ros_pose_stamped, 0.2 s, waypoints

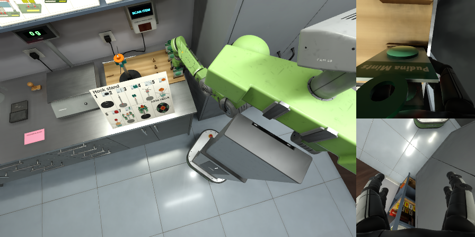R 579 -210 142, 0 0 -100, 0 100 0, 126, tips 18 -74 147, 18 74 147, -18 74 147, -18 -74 147. L 229 576 27, 0 0 -100, 78 -63 0, 5, tips 19 10 146, 18 -11 146, -18 -9 145, -18 9 145. Base. Camera -322 165 1032, 24 20 -95, 58 -81 -2
right_pose: {position: {x: 0.5788, y: -0.2104, z: 0.1423}, orientation: {x: 0.000, y: -1.000, z: 0.000, w: 0.001}}
right_gripper: {position: 0.1261}
right_thumb: {thumb_x: 0.0184, thumb_y: -0.0738, thumb_z: 0.1467}
right_index: {index_x: 0.0184, index_y: 0.0736, index_z: 0.1467}
right_middle: {middle_x: -0.0184, middle_y: 0.0736, middle_z: 0.1467}
right_ring: {ring_x: -0.0184, ring_y: -0.0736, ring_z: 0.1467}
left_pose: {position: {x: 0.2285, y: 0.5764, z: 0.0273}, orientation: {x: -0.901, y: -0.433, z: 0.002, w: 0.000}}
left_gripper: {position: 0.0047}
left_thumb: {thumb_x: 0.0188, thumb_y: 0.0095, thumb_z: 0.1463}
left_index: {index_x: 0.0184, index_y: -0.0112, index_z: 0.1457}
left_middle: {middle_x: -0.0184, middle_y: -0.0088, middle_z: 0.1454}
left_ring: {ring_x: -0.0184, ring_y: 0.0085, ring_z: 0.1451}
base: {forward: 0.0000, left: 0.0000, turn_left: 0.000}

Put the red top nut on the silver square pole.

left_gripper: {position: 0.0024}
left_thumb: {thumb_x: 0.0188, thumb_y: 0.0095, thumb_z: 0.1453}
left_index: {index_x: 0.0184, index_y: -0.0100, index_z: 0.1455}
left_middle: {middle_x: -0.0184, middle_y: -0.0085, middle_z: 0.1461}
left_ring: {ring_x: -0.0184, ring_y: 0.0095, ring_z: 0.1451}
base: {forward: 0.0001, left: 0.0000, turn_left: 0.000}
